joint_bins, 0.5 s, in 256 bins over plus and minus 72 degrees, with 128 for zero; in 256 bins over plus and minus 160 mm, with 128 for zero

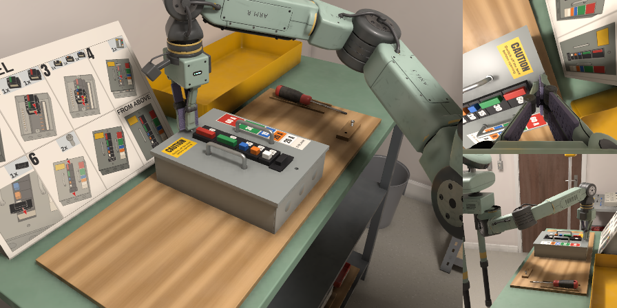R joints 47 108 -77 86 -73 103 -21, 759 -7 110, 1 0 -100, 91 -42 1, 0. Torso joints 582. Base. Camera 300 608 548, 42 -71 -56, -86 -50 0

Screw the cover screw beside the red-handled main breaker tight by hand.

128 129 129 127 129 129 127 28 128 128 128 128
